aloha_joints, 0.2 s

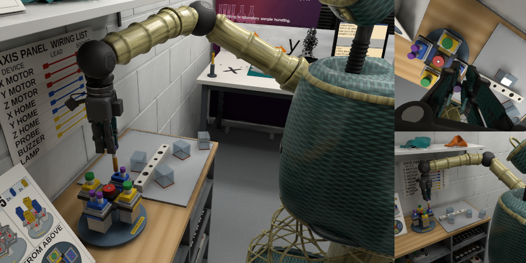R joints 118 -1 78 82 -61 -83 66, 667 282 224, 0 0 -100, 21 -98 0, 14. Torso joints 492. Camera 276 907 653, 20 -86 -48, -97 -24 3
[2.054, -0.013, 1.366, 1.425, -1.063, -1.455, 1.149, 0.12, 0.492]

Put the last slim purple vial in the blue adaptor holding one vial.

[2.052, -0.012, 1.365, 1.427, -1.064, -1.453, 1.149, 0.08, 0.491]
